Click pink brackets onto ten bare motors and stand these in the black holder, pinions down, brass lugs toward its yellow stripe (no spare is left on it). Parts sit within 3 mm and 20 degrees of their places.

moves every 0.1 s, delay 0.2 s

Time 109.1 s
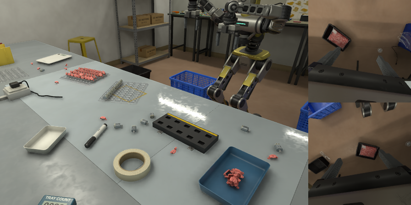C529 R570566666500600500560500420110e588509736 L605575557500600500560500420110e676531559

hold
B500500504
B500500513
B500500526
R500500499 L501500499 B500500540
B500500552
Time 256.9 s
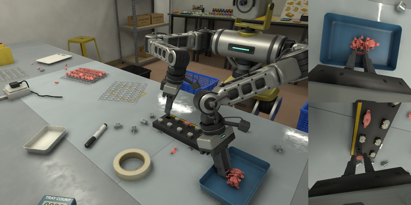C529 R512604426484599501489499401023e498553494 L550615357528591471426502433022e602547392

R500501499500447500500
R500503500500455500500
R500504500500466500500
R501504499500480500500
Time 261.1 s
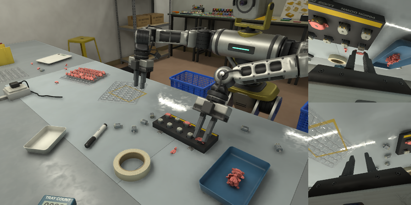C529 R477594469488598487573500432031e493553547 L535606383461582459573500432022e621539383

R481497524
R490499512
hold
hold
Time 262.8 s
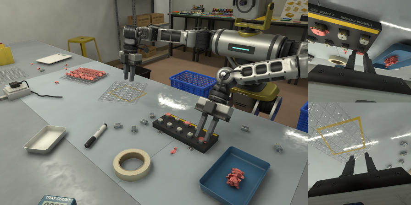C529 R468593481488598487573500432031e496553555 L537607385460582458573500432022e622539382

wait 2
L499506499
L499508499
L498512498
L498516497
L497519497
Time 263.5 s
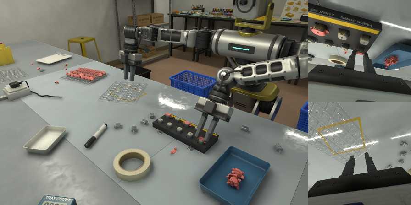C529 R468593481488598487573500432031e496553555 L537607385460581457573500432022e622540382

L497520496
hold
hold
hold
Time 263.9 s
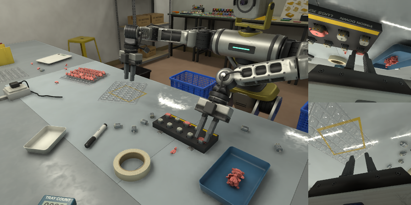C529 R468592481488598487573500432031e496553555 L537608385460581457573500432023e622540382

L497516497
L498514497
L499509498502500499500
L499504499
R499500499 L500499500
L500496500
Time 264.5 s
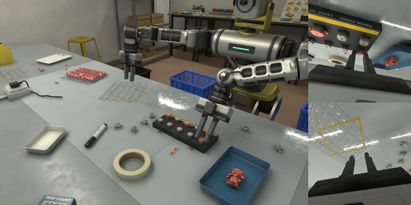C529 R468593481488598487573500432031e496553555 L537608385460581458573500432023e622540382

L500494501
L500494500e499494502
L500497500
hold
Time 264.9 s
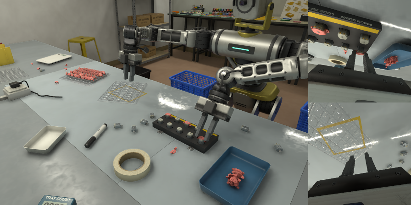C529 R468593481488598487573500432031e496553555 L537606385461582458573501432023e622539382

hold
hold
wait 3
L501501501
hold
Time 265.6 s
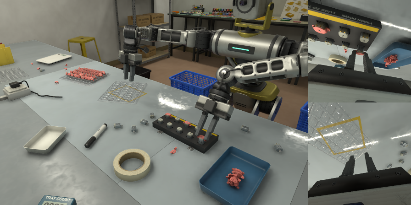C529 R468593481488598487573500432031e496553555 L537606385461582458573501432023e622538382

hold
L500502501
L500504501
L501505501
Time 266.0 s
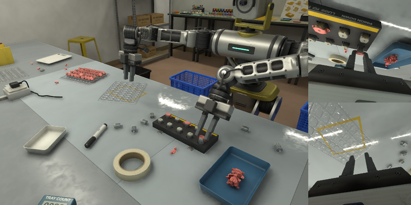C529 R468593481488598487573500432031e496553555 L537606385460582458573501432023e622539382

L501504500
L501503500
hold
hold
